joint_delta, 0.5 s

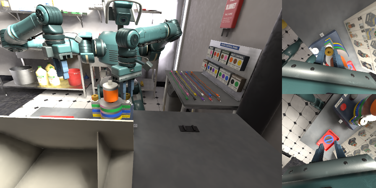R joints 111 68 -85 115 -72 108 -79, 371 -303 1060, 0 0 -100, 78 63 0, 34. L joints 114 -4 -110 63 -58 83 89, 495 -63 1005, -1 -1 -100, 48 -88 0, 26. Torso joints 341. Base. Camera 969 -168 1253, -84 29 -45, 31 95 5

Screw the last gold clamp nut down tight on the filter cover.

R500499500499500500500500 L470510536510449509185475 B500500500
